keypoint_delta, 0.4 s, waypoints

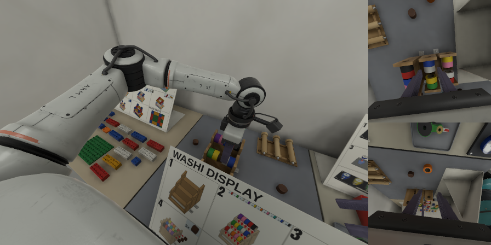R 397 361 86, -63 71 32, -52 -8 -85, 50. L 164 394 289, 2 100 3, -52 4 -85, 50. Base. Camera 515, 0 63 77, 100 0 0

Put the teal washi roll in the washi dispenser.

L501532501499500501499500501 B500500500
